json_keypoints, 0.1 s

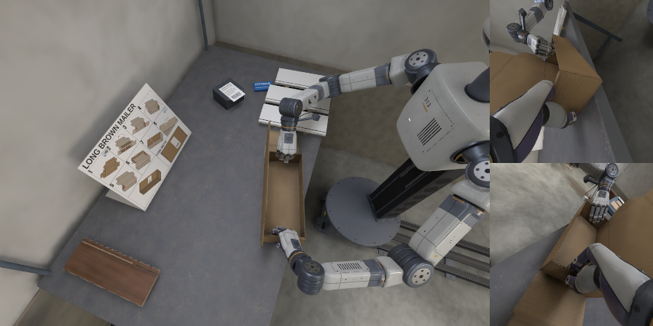R 549 -61 53, -1 0 -100, 16 99 0, 0, tips 15 38 124, 22 50 125, 4 52 125, -13 47 122, -28 49 110. L 642 280 25, 48 -23 -85, 24 96 -12, 7, tips 13 -41 124, 21 -63 125, 4 -63 125, -12 -63 121, -28 -63 109. Base. Camera 779 491 982, -4 -50 -86, -100 9 0
{"right": {"points": [550.1, -61.0, 173.4, 547.8, -71.0, 53.4, 551.0, -51.3, 53.4], "thumb": [15.1, 38.3, 123.5], "index": [21.7, 49.5, 125.4], "middle": [4.1, 51.9, 124.8], "ring": [-12.5, 47.4, 121.9], "little": [-27.5, 48.5, 109.6]}, "left": {"points": [585.2, 306.8, 126.8, 645.6, 292.5, 23.2, 639.1, 266.7, 26.5], "thumb": [13.3, -40.8, 124.0], "index": [21.0, -62.5, 124.9], "middle": [3.6, -62.5, 124.8], "ring": [-12.4, -62.6, 121.5], "little": [-28.0, -63.4, 109.4]}, "base": [0.0, 0.0, 0.000]}

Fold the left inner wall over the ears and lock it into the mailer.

{"right": {"points": [542.4, -57.3, 172.4, 539.8, -67.3, 52.4, 543.6, -47.6, 52.4], "thumb": [20.1, 66.3, 109.5], "index": [18.5, 29.8, 115.5], "middle": [5.1, 43.6, 120.4], "ring": [-12.5, 47.3, 121.9], "little": [-27.4, 48.5, 109.6]}, "left": {"points": [584.4, 309.2, 127.9, 645.2, 289.9, 25.8, 639.9, 270.8, 28.2], "thumb": [15.4, -49.4, 121.9], "index": [21.1, -62.9, 124.8], "middle": [3.7, -62.4, 124.4], "ring": [-12.4, -61.6, 121.2], "little": [-27.8, -62.2, 109.3]}}
